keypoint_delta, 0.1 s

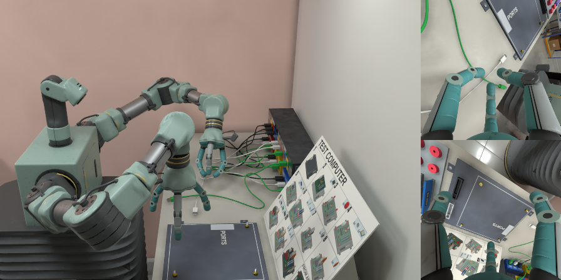R -81 641 960, 0 100 0, -2 0 100, 142, tips 0 -82 147, 71 41 147, -71 41 147. L -4 714 1326, -9 77 -63, -10 -64 -76, 27, tips 0 21 146, 18 -11 147, -19 -11 146. Base. Camera 805, 0 41 91, 100 0 0

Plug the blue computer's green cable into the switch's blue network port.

R500500500 L505518490431484511454495506t500500500i500500499m500501500
